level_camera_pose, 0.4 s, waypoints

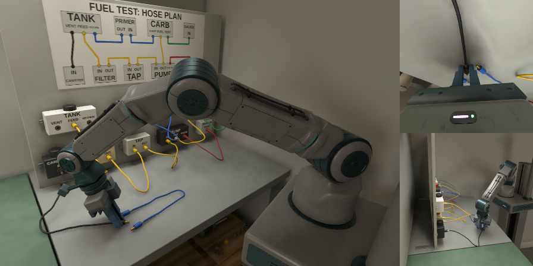R -213 493 535, 36 93 4, -11 0 99, 12. Camera 509, 2 37 93, 100 -4 0
R447623384536593504489500599012

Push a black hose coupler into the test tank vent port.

R446615381535593509488495599000
